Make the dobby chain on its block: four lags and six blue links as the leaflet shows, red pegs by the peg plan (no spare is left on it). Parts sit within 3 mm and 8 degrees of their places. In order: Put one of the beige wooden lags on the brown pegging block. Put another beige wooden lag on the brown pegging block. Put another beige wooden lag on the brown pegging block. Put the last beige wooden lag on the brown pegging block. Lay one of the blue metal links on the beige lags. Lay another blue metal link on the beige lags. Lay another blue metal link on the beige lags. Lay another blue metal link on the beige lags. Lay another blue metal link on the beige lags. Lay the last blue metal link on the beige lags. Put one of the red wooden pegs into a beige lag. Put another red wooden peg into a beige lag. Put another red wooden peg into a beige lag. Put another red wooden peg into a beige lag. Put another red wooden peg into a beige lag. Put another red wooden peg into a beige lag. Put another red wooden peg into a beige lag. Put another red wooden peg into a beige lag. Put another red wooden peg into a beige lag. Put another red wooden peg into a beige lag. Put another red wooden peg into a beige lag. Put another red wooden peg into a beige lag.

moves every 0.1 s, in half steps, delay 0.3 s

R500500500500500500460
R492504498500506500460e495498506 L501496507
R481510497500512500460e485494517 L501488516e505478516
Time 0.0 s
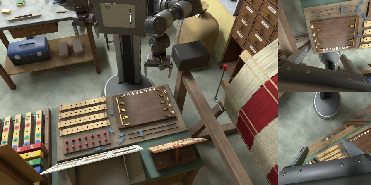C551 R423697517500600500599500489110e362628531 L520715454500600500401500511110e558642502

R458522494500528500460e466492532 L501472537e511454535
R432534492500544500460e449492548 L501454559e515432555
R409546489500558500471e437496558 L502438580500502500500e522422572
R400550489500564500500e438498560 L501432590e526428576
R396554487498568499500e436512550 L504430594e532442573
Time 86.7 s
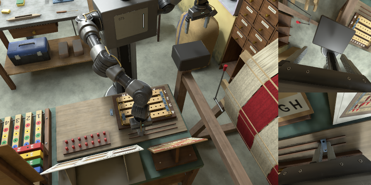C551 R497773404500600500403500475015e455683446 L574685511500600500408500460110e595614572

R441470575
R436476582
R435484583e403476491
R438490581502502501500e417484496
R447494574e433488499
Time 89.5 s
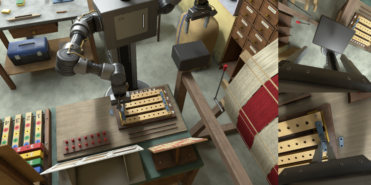C551 R470768438500600500402500478015e414675440 L574685511500600500408500460110e595614572

hold
hold
R500494500
R500480500
R496468500
R487468503500502500500
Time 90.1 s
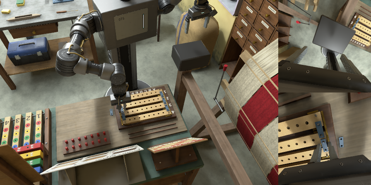C551 R470768438500600500402500478022e414675440 L574685511500600500408500460110e595614572

R470480505
R453500505500502500500
R442516504500504500500e445506506
R441528506e445512506
R450532506
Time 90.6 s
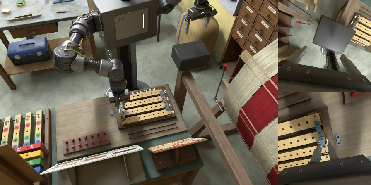C551 R466763439500600500402500479022e409672441 L574685511500600500408500460110e595614572

R460534504500502500500
R474530502
R486526502
R496518500
R498508499
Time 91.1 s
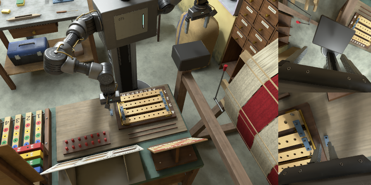C551 R454770439500600500402500481022e399676442 L574685511500600500408500460110e595614572

hold
hold
hold
hold
hold
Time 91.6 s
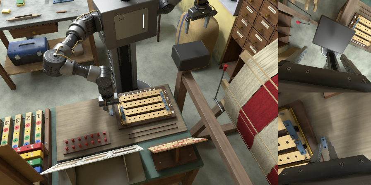C551 R453773439500600500402500481022e398678442 L574685511500600500408500460110e595614572

R502502501
R502514501
R499528502
R499528502
R500518500
hold
R500502500
R500500500500500500486
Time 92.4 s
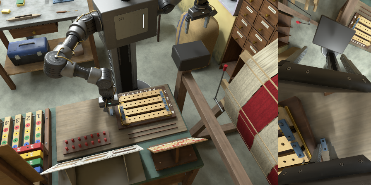C551 R453777440500600500402500481022e399681441 L574685511500600500408500460110e595614572

hold
hold
R500502500
hold
hold
